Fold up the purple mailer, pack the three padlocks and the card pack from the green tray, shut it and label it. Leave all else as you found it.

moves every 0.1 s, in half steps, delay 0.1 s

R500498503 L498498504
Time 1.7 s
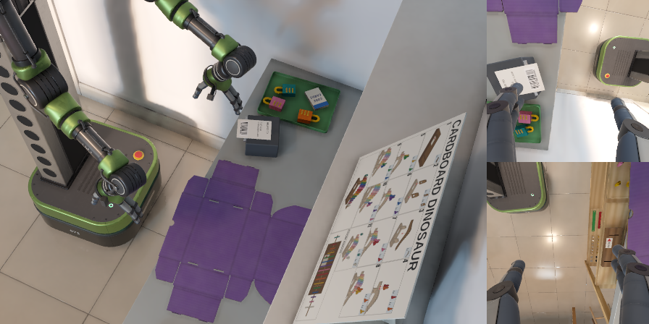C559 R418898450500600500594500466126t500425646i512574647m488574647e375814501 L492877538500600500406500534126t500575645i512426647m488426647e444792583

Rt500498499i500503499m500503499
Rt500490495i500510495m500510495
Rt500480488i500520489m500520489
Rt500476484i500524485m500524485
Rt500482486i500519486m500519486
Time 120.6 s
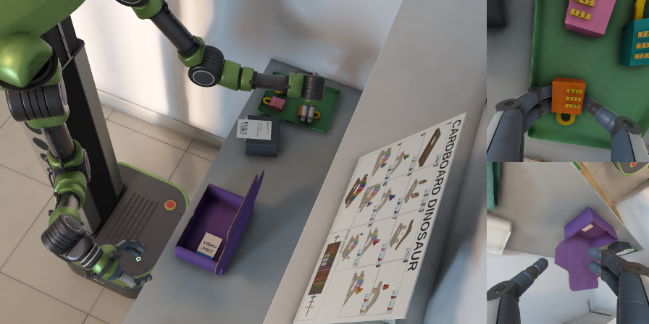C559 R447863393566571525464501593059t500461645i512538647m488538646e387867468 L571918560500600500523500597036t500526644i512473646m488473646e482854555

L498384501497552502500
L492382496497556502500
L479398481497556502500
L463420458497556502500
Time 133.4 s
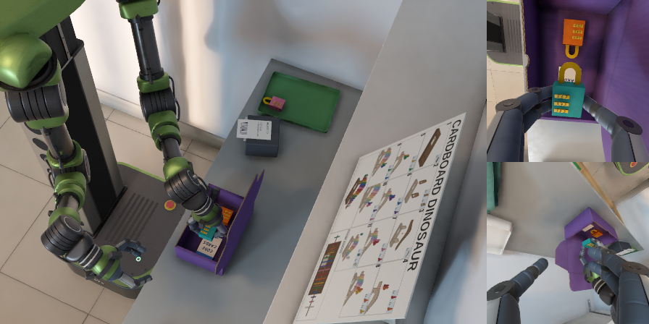C559 R446863392566571525464500593059t500461645i512538647m488538646e387867468 L487896430500600501592500460036t500527644i512473646m488473646e447856519

L500590500
L500570503
L500542503
L500524503
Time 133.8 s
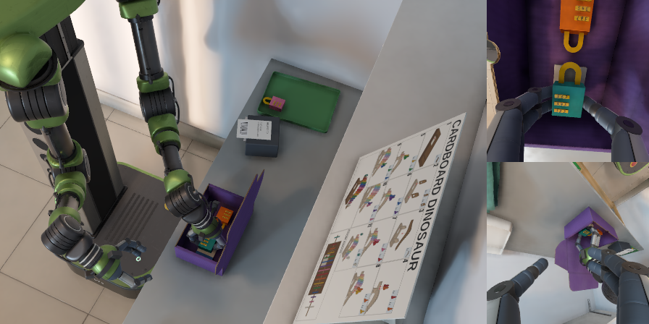C559 R446863393566571525464500593059t500461645i512538647m488538646e387867468 L487911429500600501592500460036t500527644i512473646m488473646e447856519

L500518503
hold
hold
hold
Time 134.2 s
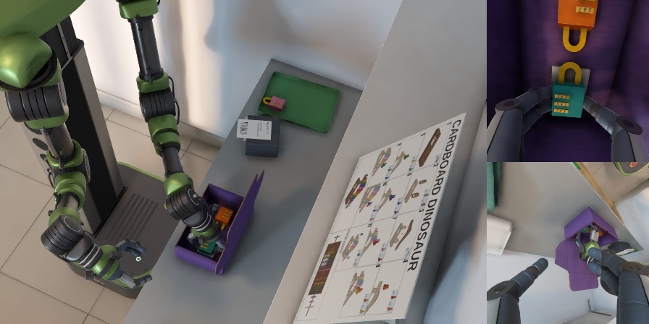C559 R446863393566570525464500593059t500461645i512538647m488538646e387867468 L487915429500600500592500460036t500527644i512473646m488473646e447856519

hold
hold
L498498504
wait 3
Lt500486496i500513496m500514496
Lt500495499i500504499m500505499
Lt500501500i500499500m500499500
Lt500502500i500498500m500498500
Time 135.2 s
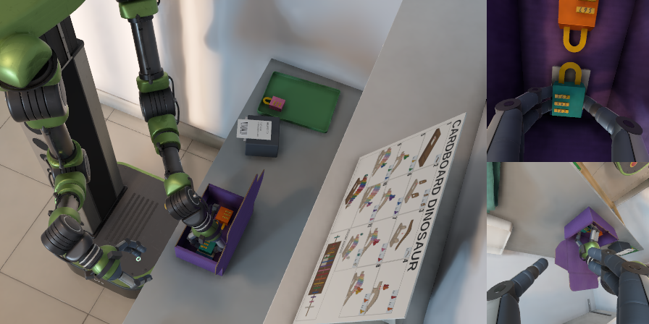C559 R446863393566571525464500593059t500461645i512538647m488538646e387867468 L487915429500600500592500460038t500528645i512473646m488473646e447856519

Lt500502500i500497500m500497500
Lt500503500i500496500m500496500
Lt500505500i500495500m500495500
hold
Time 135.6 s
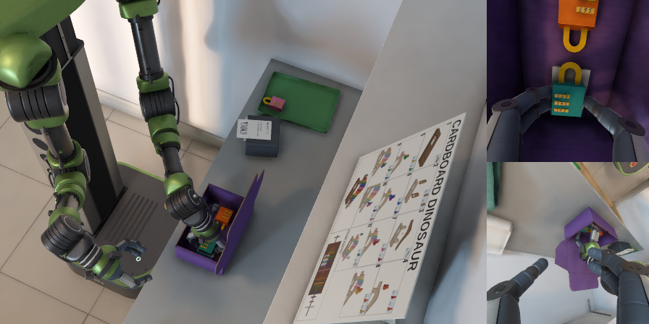C559 R446863393566571525464500593059t500461645i512538647m488538646e387867468 L487915429500600500592500460045t500531645i512469646m488469646e447856519

hold
hold
L500492503
L500460503
L499422506
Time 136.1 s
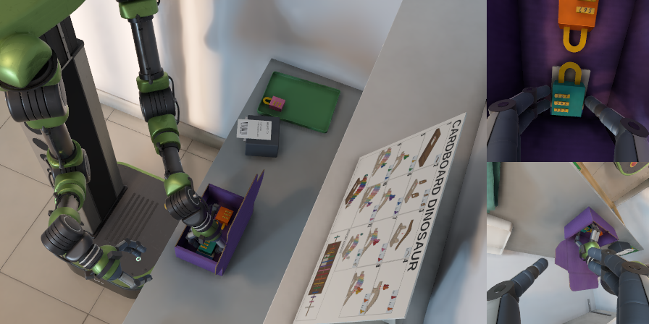C559 R446863393566571525464500593059t500461645i512538647m488538646e387867468 L487915429500600500592500460051t500535645i512466646m488466646e447856519

L500400510
L505404524t500501501
L514432561
L525460603
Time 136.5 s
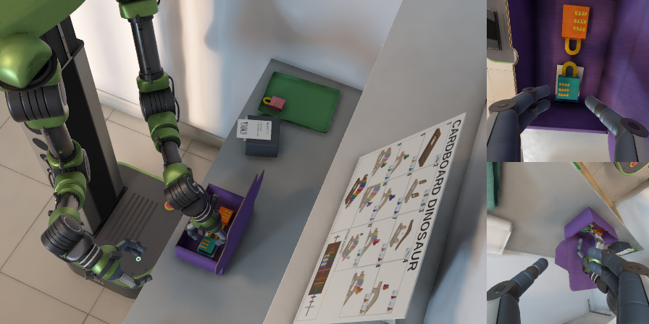C559 R446863392566570525464500593059t500461645i512538647m488538646e387867468 L487898432500600500592499460052t500535645i512466646m488466646e447858522

L532482634
L536492649
L536498654
L538500652503498500500
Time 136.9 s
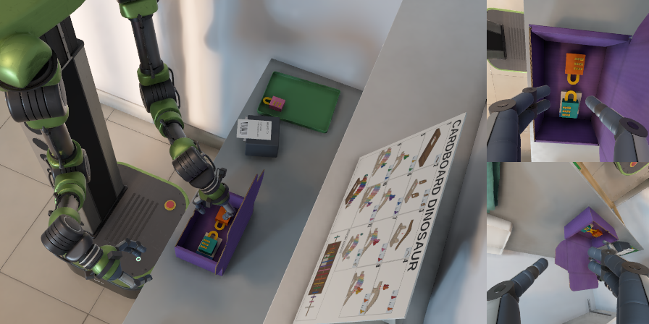C559 R447863393566570525464500593059t500461645i512538647m488538646e387867468 L493895452500600499592500460052t500536646i512466646m488466646e445863536

L541500650503482500500
L547500648502462499500
L553500646502448499500
L561500643502444499500
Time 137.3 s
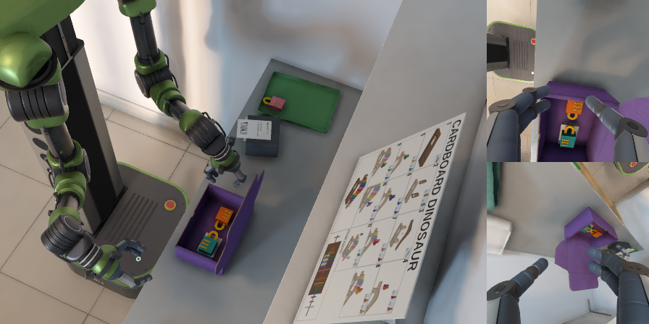C559 R446863393566570525464500593059t500461645i512538647m488538646e387867468 L500895479500600500595500469052t500536646i512466646m488466646e440867553

L565500643503444500500
L569500640502444499500
L569500640502444499500
L569500640502442499500
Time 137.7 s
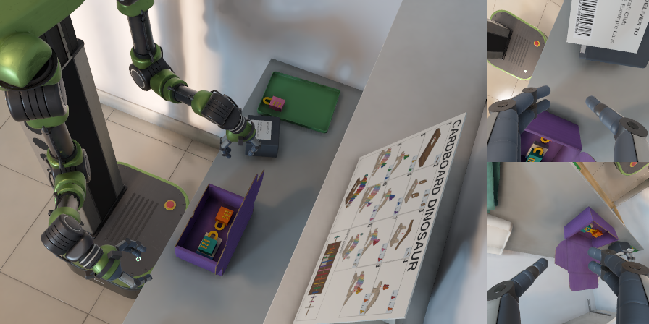C559 R447863393566570525464500593059t500461645i512538647m488538646e387867468 L513895507500600500600501508052t500536646i512466646m488466646e435867561

L570500642502442499500
L570500642502442499500
L571500641502444499500
L571500641504444499500
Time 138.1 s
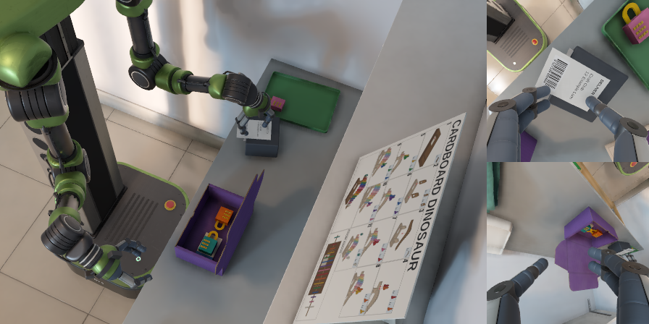C559 R446863393566570525464500593059t500461645i512538647m488538646e387867468 L524895530499600499592501538052t500536646i512466646m488466646e436867561

L571500641504442499500
L570500639502442499500
L564510627502442499500
L552524608502442499500
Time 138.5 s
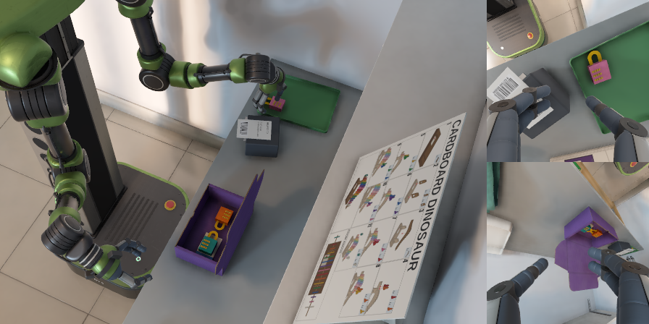C559 R447863393566571525464500593059t500461645i512538647m488538646e387867468 L537895555499600499574501568052t500536646i512466646m488466646e444867560

L533550570503442498500
L518566536503446498500
L507554513502462499500
L502526503502482499500
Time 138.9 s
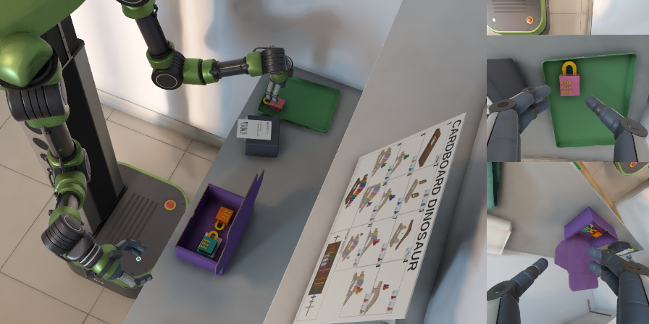C559 R447863393566571525464501593059t500461645i512538647m488538646e387867468 L544904569500600500542500591052t500536646i512466646m488466646e453866561

hold
hold
hold
hold
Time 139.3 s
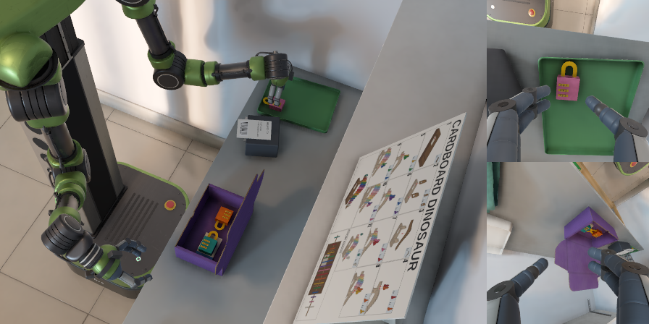C559 R447863393566571525464501593059t500461645i512538647m488538646e387867468 L544906569500600500538500592052t500536646i512466646m488466646e453866560

hold
L499500498
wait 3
L500522500
L501544502500498500500
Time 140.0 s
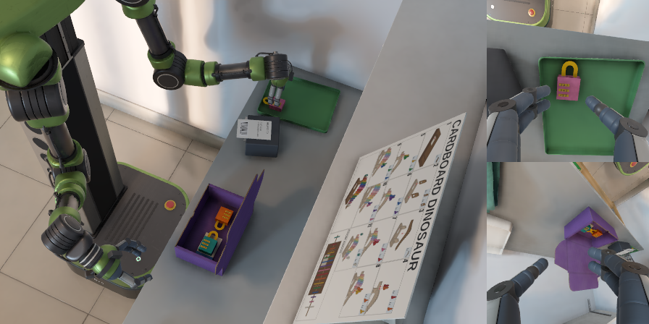C559 R447863393566571525464501593059t500461645i512538647m488538646e387867468 L544906569500600500538500592052t500536646i512466646m488466646e453866560

L501556502
L501552502
L500540500
L498528501
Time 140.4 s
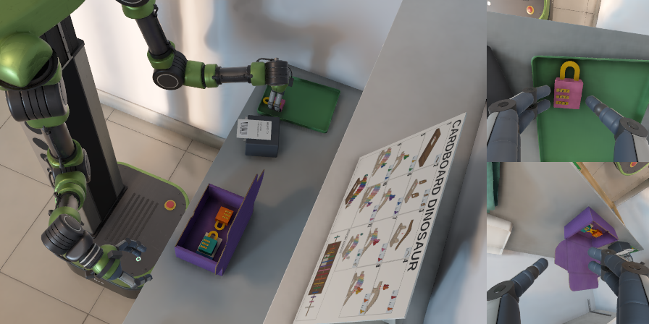C559 R447863393566571525464501593059t500461645i512538647m488538646e387867468 L545915569500600500538500593052t500536646i512466646m488466646e453866560

L498514501
L498506501
hold
Lt500496500i500504501m500504501
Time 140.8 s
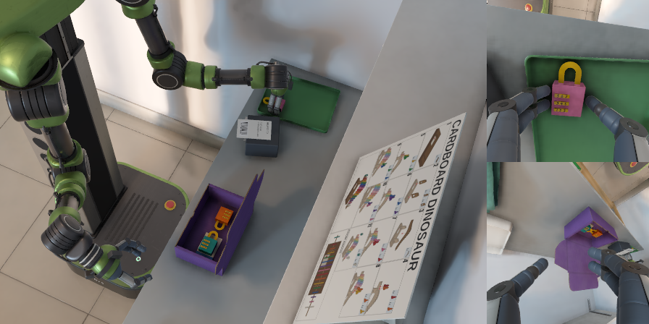C559 R446863393566571525464501593059t500461645i512538647m488538646e387867468 L545918569500600500538500593052t500536646i512466646m488466646e452866560

Lt500488500i500511501m500512501
Lt500488500i500512500m500512500
Lt500496499i500504499m500504499
Lt500489496i500508497m500508497
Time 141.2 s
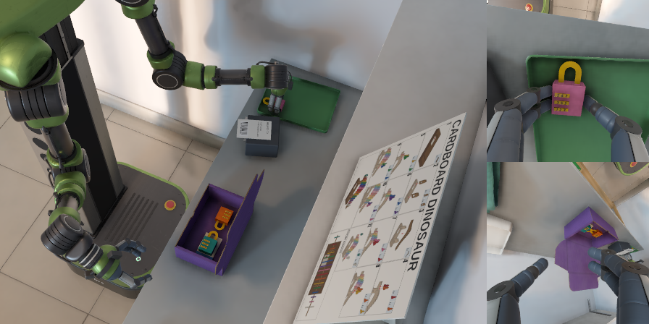C559 R446863393566571525464500593059t500461645i512538647m488538646e387867468 L545918569500600500538500593039t500528646i512472647m488472647e453866560

Lt500481493i500514496m500514496
Lt500479493i500516496m500517496
Lt500480493i500517496m500517496
Lm500518496
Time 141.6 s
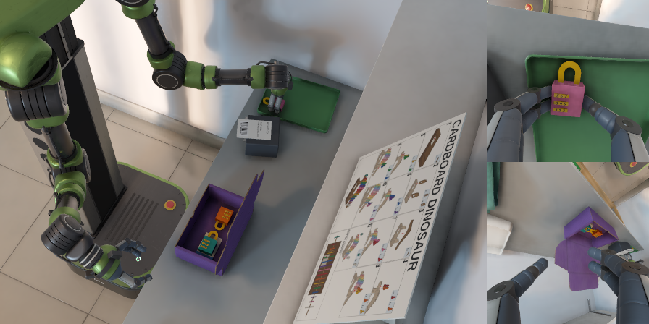C559 R446863393566571525464500593059t500461645i512538647m488538646e387867468 L545918569500600500538500593036t500526644i512472646m488472646e453866560

hold
hold
L497460502500520500500
L497418502498540501500
L498384501498552501500
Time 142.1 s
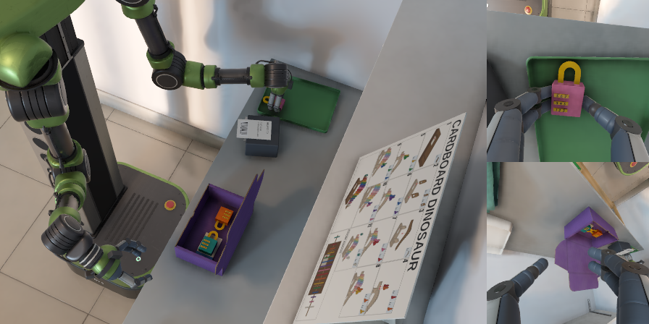C559 R447863393566571525464500593059t500461645i512538647m488538646e387867468 L545915569500600500544500590036t500526644i512472646m488472647e452866561

L497380495498556501500
L485396476498556501500
L473420448498558501500
L453454411501558502500
